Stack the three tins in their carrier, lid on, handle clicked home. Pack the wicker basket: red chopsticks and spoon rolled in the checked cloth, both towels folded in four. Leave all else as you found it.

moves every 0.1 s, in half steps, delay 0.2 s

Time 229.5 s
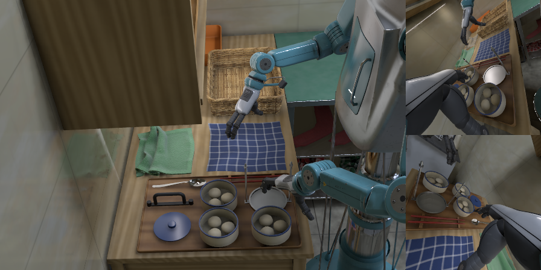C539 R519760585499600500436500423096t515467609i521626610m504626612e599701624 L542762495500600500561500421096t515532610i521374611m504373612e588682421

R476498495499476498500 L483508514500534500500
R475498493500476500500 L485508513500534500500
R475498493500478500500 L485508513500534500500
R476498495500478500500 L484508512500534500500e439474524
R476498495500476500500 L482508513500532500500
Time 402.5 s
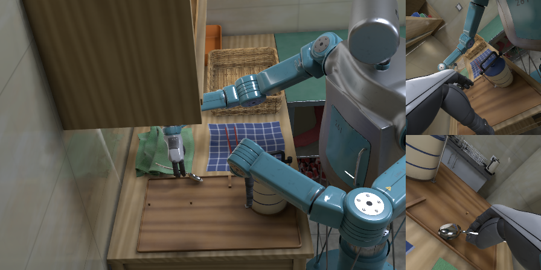C539 R463787563507600500497500400000t515542623i521553625m504551625e525736603 L512734489500600500515500401096t515512623i521396625m504394625e568693421

hold
R498506494i500498499
R499510490
R499512490
R499512490m500499500
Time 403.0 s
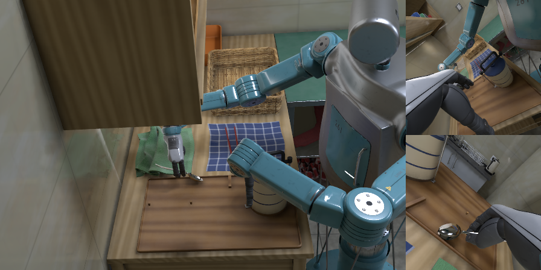C539 R463788562507600500497500400000t515542624i521553625m504551625e525736602 L512734489500600500515500401096t515512623i521396625m504394625e568693421

R497514490
R497514488
R497514490t501502499
R499514490
R500514494
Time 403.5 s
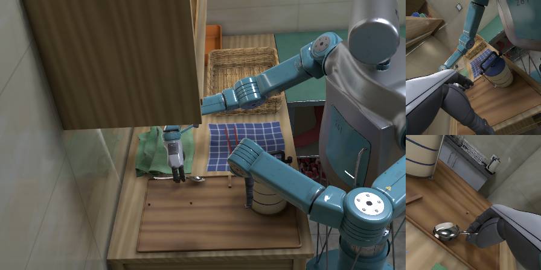C539 R462792559507600500497500400000t515542624i522553625m504551625e524736599 L512734489500600500515500401096t515512623i521396625m504394625e568693421

R499512498
R498512501t500503500
R498512501
R500512500i499498499
R500512500t501503499
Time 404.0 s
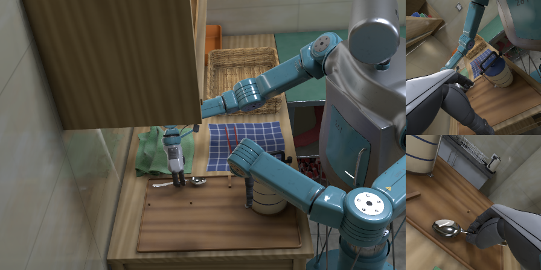C539 R462795558507600500497500400000t515542624i522553625m504551625e524736597 L512734489500600500515500401096t515512623i521396625m504394625e568693421

R500508500t501499499i500501500m500503500
Rt500491500i500508501m500510500
Rt500486501i500512501m500514501
Rm500513501
Ri500506500m500510500
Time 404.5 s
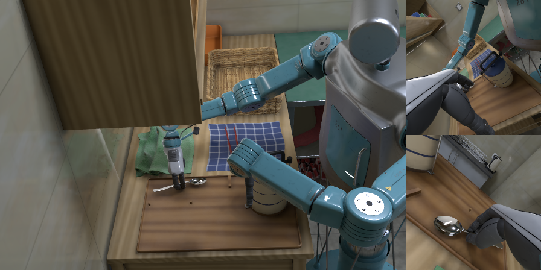C539 R462797559507600500497500400004t515538624i521557625m504556625e524736596 L512734489500600500515500401096t515512623i521396625m504394625e568693421

Rt500497500m501507500
hold
hold
hold
hold
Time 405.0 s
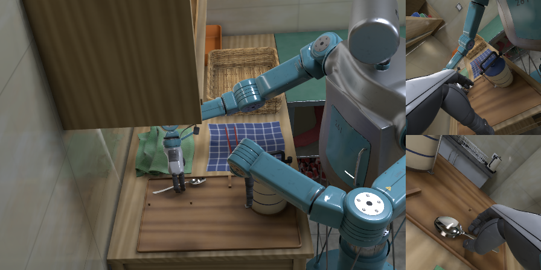C539 R462797559507600500497500400024t515528625i521565625m505568625e524736596 L512734489500600500515500401096t515512623i521396625m504394625e568693421

Rm499500500
Rm499499500
hold
Rm500498501
hold
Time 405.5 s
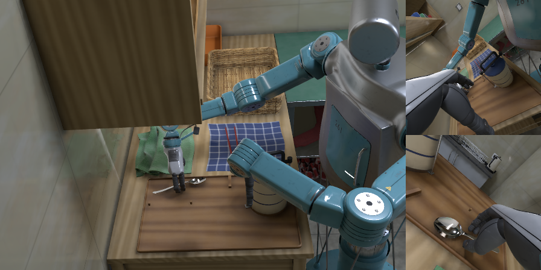C539 R462797559507600500497500400024t515528625i521565625m504568625e524736596 L512734489500600500515500401096t515512623i521396625m504394625e568693421

R500498500t500497500i500503500m500501501
R504490501t500491500i500509500m500508500
R508478500t500486500i500514500m500514499
R510470499t500486500i500514500m500514499
R511470501
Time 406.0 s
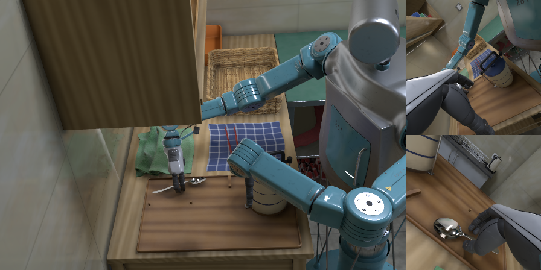C539 R462796558507600500497500400034t515523625i521571626m504572626e525737598 L512734489500600500515500401096t515512623i521396625m504394625e568693421

R515480500501500502500
R523490500499498504500m500501500
R527494501500498506500
R530494502500500506500
R530494502
